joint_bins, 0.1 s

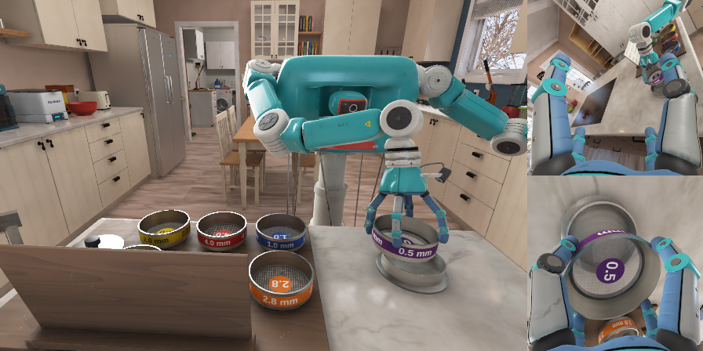R joints 66 1 -45 66 37 -94 92, 536 45 90, 30 7 -95, 81 -54 22, 111, tips 0 -63 124, 62 0 124, 0 61 124, -62 0 124. L joints 9 54 30 103 -54 76 -139, 415 401 339, 47 -88 -9, -88 -47 -3, 126, tips 0 73 123, 73 0 123, 0 -73 123, -73 0 123. Torso joints 546. Base. Camera 1006 -192 375, -93 -7 -35, -7 100 0

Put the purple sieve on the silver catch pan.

131 124 126 123 129 131 130 195 128 128 128 128 128 128 128 128 128 128 128 128 128 128 128 128 128 128 128 255 128 128 128 128 128 128 128 128 128 128 128 128 128 128 128 128
